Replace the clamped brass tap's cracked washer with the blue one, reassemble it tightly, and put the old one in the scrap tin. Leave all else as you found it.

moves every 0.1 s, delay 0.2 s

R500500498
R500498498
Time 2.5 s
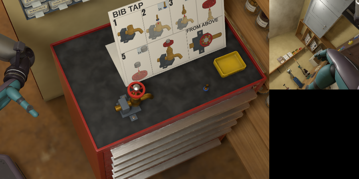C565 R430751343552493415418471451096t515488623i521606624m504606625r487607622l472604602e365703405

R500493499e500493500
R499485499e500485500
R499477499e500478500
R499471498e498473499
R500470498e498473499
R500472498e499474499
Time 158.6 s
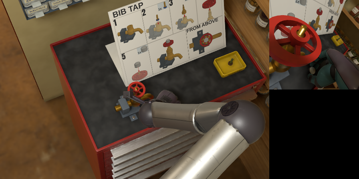C565 R536822382500600500555500583019t515529624i524562625m506562625r490540566l479539559e566700324

Rt500502500i500499500m500499500
Rt501511497i499496498m500496498r500500498l500500499
Rt502521493i498494497m500494496r500500497l501500497e503502498
R500496499500499500500t502522493i498492497m499492496
R500491499500498500500i498490497m499490496r500500497
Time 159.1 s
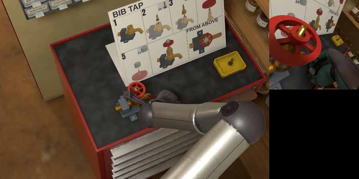C565 R536822382500600500555500584015t516531624i524560625m506561625r490540565l479539558e566701324

R499483499500492500500t501519494r500500497l501500497
R497477499500484500500
R496471500500471500500r500500497e503467480
R495468500500460500500r500500497l500500498e504464474
R495466500500450500500e504463471
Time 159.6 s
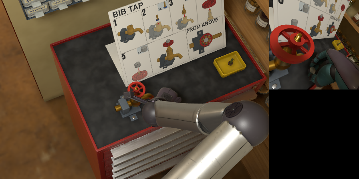C565 R535815383500600500539500592014t516532624i523561625m506560625r490540561l480539554e566693320

R494466500500444500500
R493467500500441500500r500501498l500501499
R491468500500440500500
R490468500500440500500
R490468500500439501500r499501499l500501499
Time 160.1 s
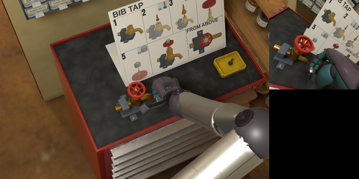C565 R532800383501600500457500590014t516532624i523561625m506560625r491540558l479540552e566678310

R489470500500439501500
R486471501500440501500
R482474502499440500500r500502499l500501499e486513528
R479476503499440500500e479515535
R475481504499440500500
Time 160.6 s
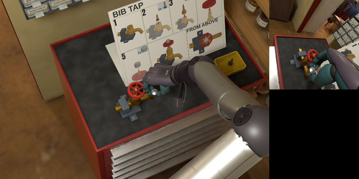C565 R526787384500600501402500520014t516532624i523561625m506560625r490542557l478541551e564680314

R473485504499441500500
R474491504499447500500
R477497504500455500500
R482503502500468500500
R488506501500479500500
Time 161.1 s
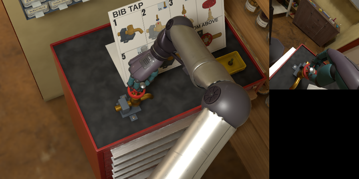C565 R516781386500600500421500439014t516532624i523561625m506560625r490543556l478542550e552688330

R494506500
R497505499t500519493
hold
R500501499
hold
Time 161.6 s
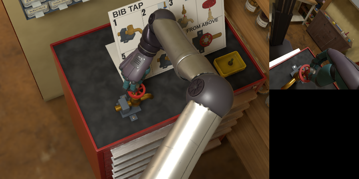C565 R513784387500600500433500426014t515532624i523560625m506561625r490543556l478542550e548691334

hold
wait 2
R500500499
R501502499
R501504499500499500500
R501506499
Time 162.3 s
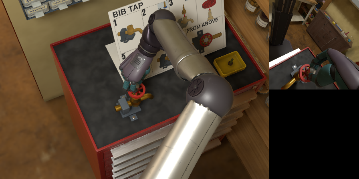C565 R513784387500600500433500426014t514532624i523560625m506561625r490543556l478542550e548692335

R500506499
R500506498
R500504498
Rt502518494m500489495
hold
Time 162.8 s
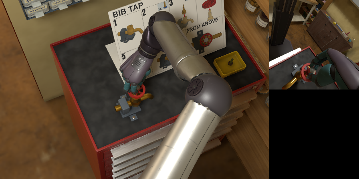C565 R513787387500600500434500425014t514532624i523560625m506561625r490543556l478542550e547693335

hold
R500501499500512500500
R500501498500525500500
R500500498500543500500
R499500498500556500500
R499500498500564500500
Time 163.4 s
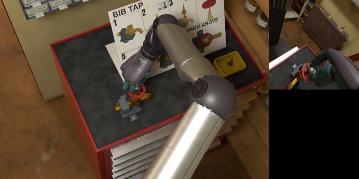C565 R513787387500600500417500445014t514531624i523560625m506560625r490543556l478542550e552691332

R499500498500567500500
R499500498500568501500t503519494i499491497
R499500499501568501500
R499500499501568501500
R499500498500568500500
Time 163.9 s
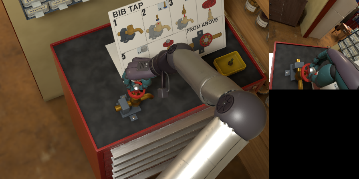C565 R513787387500600500409500541014t514531624i524559625m506560625r490543556l478542550e558676317

R499500498500568500500
R499501499500567500500t504520493
R499500499501567499500e435473518
R499500499501568499500
R500500499500568499500t506521493i499493497e432490523
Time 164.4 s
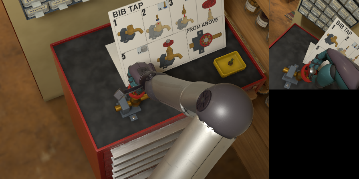C565 R513787387499600500488500599014t513530624i524558625m506560625r490543556l478542550e541662317

R500500499500568499500
R500500499500568499500
R500500499499568499500e472518525
R499500499499567500500
R500500499499567500500
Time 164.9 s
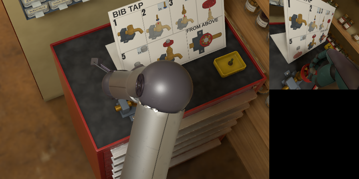C565 R513787388500600501580500560014t514530624i524558624m506560625r490543556l478542550e518662327

R499500499499567500500
R499500499499568500500
R500500499499568500500
R500500499500565500500
R500500499500556500500
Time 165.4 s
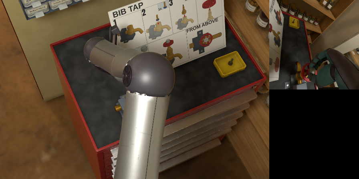C565 R513787387500600500592500462013t515531624i524559625m506560625r490543556l478542550e514675338

R500500499500543501500
R501500499500525501500
Rt504514496i498493498m500492497
R500500498500503500500t501505499i499498499m500497499
R499500498500502500500t500499500i500501500m500501500
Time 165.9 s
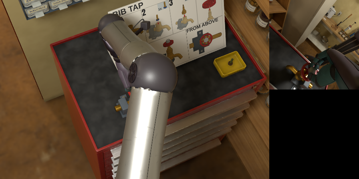C565 R513787387500600500556500417014t515532624i524560625m506560625r490543556l478542550e517683342

Rt499497500i500503500m500503500
Rt500495500i500505500m500505500
Ri500504500
Rt500498500
Ri500502500m500502500r500498504l500499503
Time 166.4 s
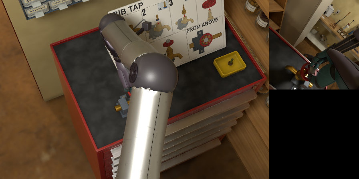C565 R513788387500600500555500416024t515526624i524565625m506565625r490543556l478542550e517683342

R501499499500498500500m500502500r500499504
R501499499500488500500i499502500r500498507l501498506
R501499499500476500500l500499503
R500499499500458500500r500500504
R500499499500445500500r500500502l500500502
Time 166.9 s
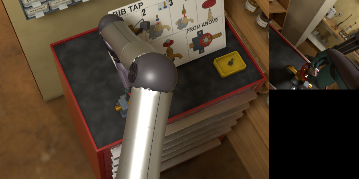C565 R513788387500600500565500424027t515526624i524567625m506568625r490540563l478540556e517681341

R500499499500437499500r500500502e492469482
R500499499500434499500
R500499499501433500500r500500501l500500502
R500499499500433500500r500500501
R501499498501433500500
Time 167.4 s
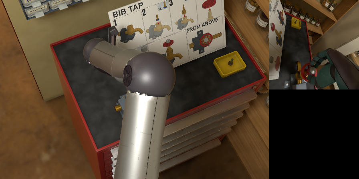C565 R513788388500600500600500507027t515526624i523568625m506568625r490541565l478540558e515669333

R501499498501433500500l501500501
R500499498500434500500
R499499497500435500500e533489479
R499500497500436500500
R501500496500437501500
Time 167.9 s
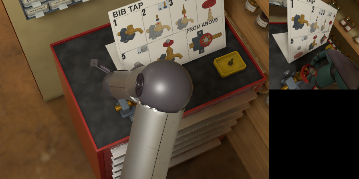C565 R513787388501600500546500589027t515526624i523568625m506568625r490540566l479539560e523659323

R501500497500436501500
R502499498500435501500
R503499499501434500500e569537483
R504499499501433501500
R503499500501433501500
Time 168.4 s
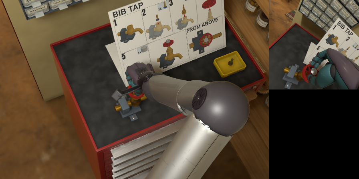C565 R512788387501600499449501586027t515526624i523568625m506568625r490540566l479540560e551666315

R503499500500433501500e522542514
R503499500500434501500
R502499500499434501500
R501499499499434500500
R501499499499434500500t500502500i500498500m500496500
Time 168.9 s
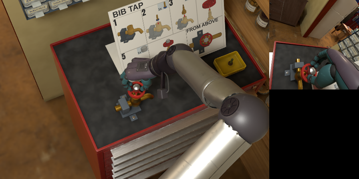C565 R513788387500600501401500511027t515526624i523568625m506568625r490540566l479540560e561681319

R500499499499442500500t500504500i500496500m500495500
R500499500499454500500m500495500
R500499500499472500500t500503501i500496501m500495500
R500499499500487500500t499498500i500496500m500495500
Ri500495500m500497500
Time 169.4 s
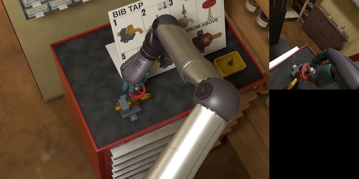C565 R513787387500600500431500428019t516529624i523564625m506562626r490540566l479540560e550695334

R500500499i500494500m500500499
hold
Rt500504500i500499499m500497499
R500500499500509500500t501512498i499495498m500493498r500500498l500500498
R500499499500521500500t502519494i498492496m499489496r500500497
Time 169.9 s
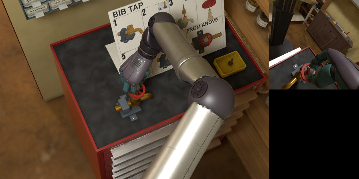C565 R513787387500600500433500426018t515527624i524559626m506561625r490540566l479540560e549695335

R500499499500539500500t502516495m499491496l501500497
R500499499500553500500t501513496i499493498m499492497r500500497
R500498499500562500500t501513496i499493498m500492497r500500497l501500498
R500498499500566500500t502516495i499492497m500491496l500500498
R500498499501567501500t502518494i498491496m500490495r500500497l500500498
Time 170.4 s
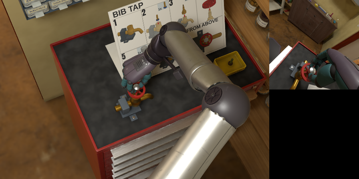C565 R513788387501600500403501476014t514531624i524559625m506559625r490540562l479540556e558688326

R500498498501567501500t503519494l500500498
R500498498501567500500r500500497l500501498
R499498498500568500500l500501498
R499498498500567500500
R499499498501567500500r499501498l500501498
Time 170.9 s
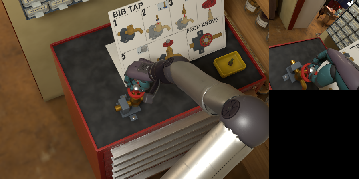C565 R513788387500600499430501571013t514531624i524558625m506559625r490540558l479540553e557672314

R499498498501565499500e427467518
R499498498501564499500
R499498498500562499500m500490496r500502499
R500498499500560499500e430492518
R500497499500560499500
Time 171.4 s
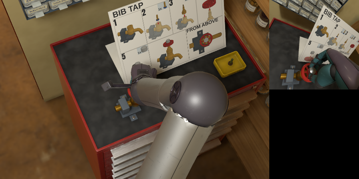C565 R513788387499600500523500597013t514531624i524558625m506559625r490541556l478541551e528659321

R500498499500562499500
R499498499499565499500
R498498498499566500500
R498498498499567500500
R498498499499567501500
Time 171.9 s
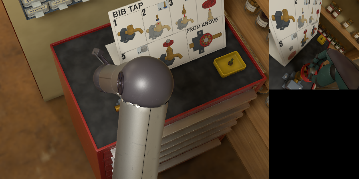C565 R514788387500600501593500536013t514530624i524558625m507559625r490543556l478541551e511663329

R498498499499567501500
R499498499500566501500
R499498499500562500500
R499498499499552500500
R499498500499537501500e515522511
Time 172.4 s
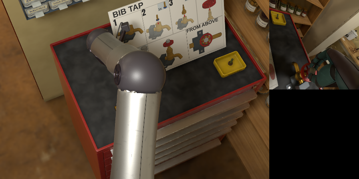C565 R513788387500600501580500440013t514530624i524558625m507559625r490543556l478541551e511677339

R499498500500520501500t504518494i498492498
Rt502510497i499496499m499494498e511507502
Rt500501500i500499500m500499500
R500499499500501500500t499498500i500501499m500502500
Rt499496500i500503499m501503499
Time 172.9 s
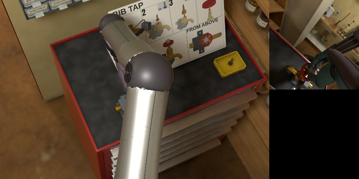C565 R513788387500600500555500417014t515530624i524560625m506559626r490543556l478541551e516682342

Rt500494499i500506499m500508499r500499501l500499501
Rt500495500i499507500m500508499r500497503l501498503
Rt501499500m500506500r500498506l500498505
Ri499502501m500501501r500499504
R500500499500495500500r500500503
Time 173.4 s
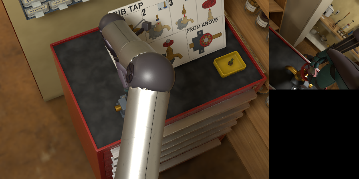C565 R513788387500600500555500416029t514524624i524567625m507569625r490540559l479540554e516683342

R500500499500485500500m500499500r500500502l501500502
R500499499501471500500r500500502
R500499499501454500500r500500502l501500502
R500498499501442500500r500500502l500500502
R500499498500435500500r500500502
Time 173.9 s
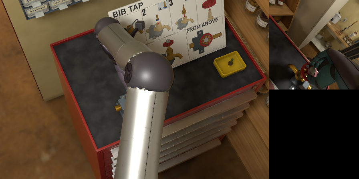C565 R513788387500600500578500437027t515526624i523568625m507568625r490540563l479539557e514679340

R501499499500433499500r500500502l500500502
R501499499500433499500
R501499499500433500500
R500499499500433500500
R500499498501434500500
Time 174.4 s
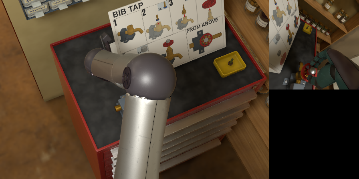C565 R513788388500600500594500534027t515526624i523568625m507568625r490540566l479539560e515665330

R500499498501436500500
R500500497500438500500e534491480
R500500496499439500500
R501500497499439501500
R501500497500438501500
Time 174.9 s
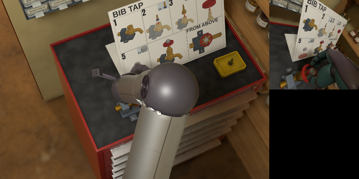C565 R513788388501600500524500597027t515526624i523568625m507568625r490540566l479539560e527659321

R503499498501436501500
R504498499501434501500e572539483
R505498500501434501500
R503499500501434501500
R502499500500434501500
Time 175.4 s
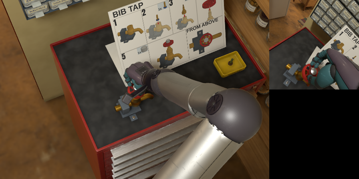C565 R512788387501600499431501572027t515526624i523568625m507568625r490540566l479539560e556671314

R502499500500433501500
R502499500499433501500
R502500499499433500500
R501500499499435500500t500503500i500495500m500496500
R500499500499444500500t500504500m500495500
